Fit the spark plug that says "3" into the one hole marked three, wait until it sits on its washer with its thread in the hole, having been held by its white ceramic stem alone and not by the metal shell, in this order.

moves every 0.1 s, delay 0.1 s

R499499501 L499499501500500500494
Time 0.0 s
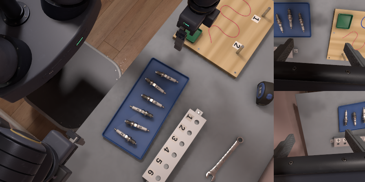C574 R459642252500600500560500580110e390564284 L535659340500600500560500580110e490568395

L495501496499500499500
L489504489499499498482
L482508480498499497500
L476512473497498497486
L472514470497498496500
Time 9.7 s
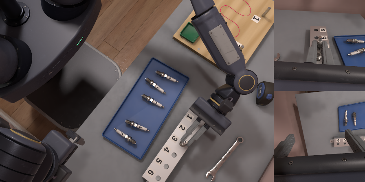C574 R459642252500600500560500580110e390564285 L533689267437536431426499567009e527638366

L499505501
L499506501
L499505501
L499504501
L499504501
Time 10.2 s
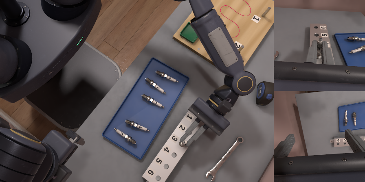C574 R459642252500600500560500580110e390564285 L533692267437536431426499567009e527639366

L499504501
L499504501
hold
L499501500
hold
hold
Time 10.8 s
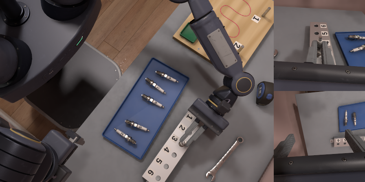C574 R459642252500600500560500580110e390564285 L533694267437535431426499567009e527641365

L499499501
hold
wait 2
L499499500500500500518
hold
hold
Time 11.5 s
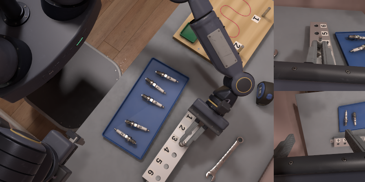C574 R459642252500600500560500580110e390564285 L533694267437536431426499567010e527641365

hold
hold
hold
L501497503
L506491509
L511482514
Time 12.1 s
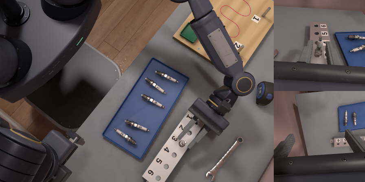C574 R459642252500600500560500580110e390564285 L533693268437536431426499568027e527641366

L514471517
L513464516
L510464513
L507468509
L504476506
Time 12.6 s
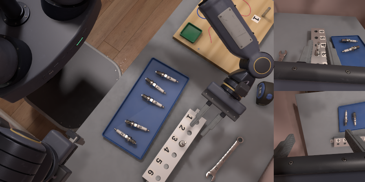C574 R459642252500600500560500580110e390564285 L540677275437536431426499567027e529631372

L502484504
L500493502
hold
hold
hold
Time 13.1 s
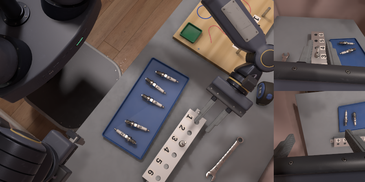C574 R459642252500600500560500580110e390564285 L541672276437536431426499567027e528627373

hold
hold
hold
hold
hold
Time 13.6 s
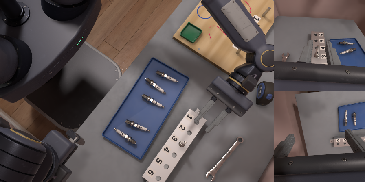C574 R459642252500600500560500580110e390564285 L541672276437536431426499567027e528627373

hold
hold
hold
hold
hold
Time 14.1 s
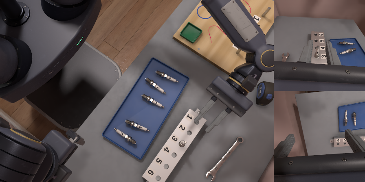C574 R459642252500600500560500580110e390564285 L541672276437536431426499567027e528627373

hold
hold
hold
hold
hold
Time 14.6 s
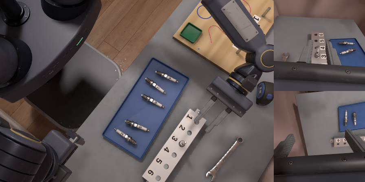C574 R459642252500600500560500580110e390564285 L541672276437536431426499567027e528627373

done
